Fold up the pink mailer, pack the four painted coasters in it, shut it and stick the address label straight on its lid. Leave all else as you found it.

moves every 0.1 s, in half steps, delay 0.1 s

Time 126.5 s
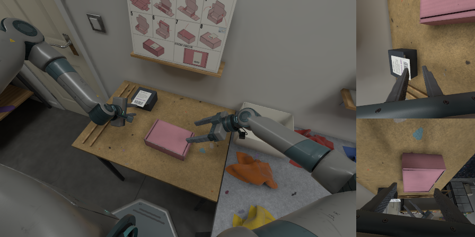C554 R516663349429568520461485409100e597586257 L442671388521573565486568428036e367569375

R579464452 Le496502500
L499502498
hold
R497500499500500500500
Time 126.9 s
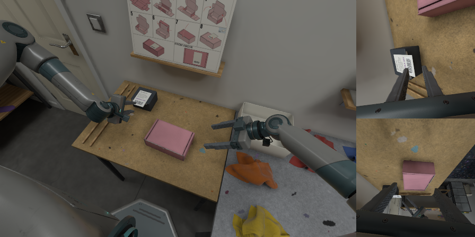C554 R534654339428566524461490409100e601582241 L439671393523571567476571433036e361570374

hold
hold
hold
hold
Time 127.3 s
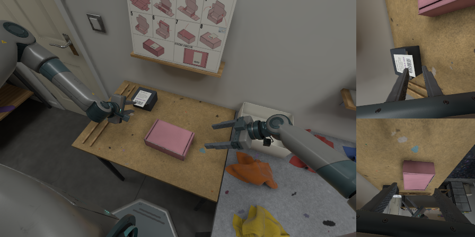C554 R534654339428566524461490409100e601582241 L439671393523571567477571433036e362570374

L497504495
hold
hold
hold
